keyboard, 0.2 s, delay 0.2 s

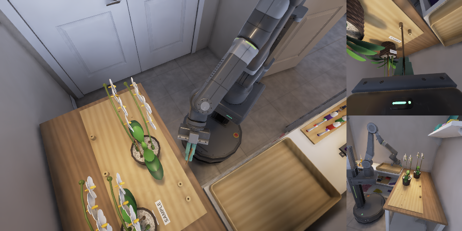R 75 642 152, -14 68 -72, 98 -1 -21, 4. Base. Camera 874, 2 89 45, 100 -2 0

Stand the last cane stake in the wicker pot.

> a26 r6 w39 e3 x4
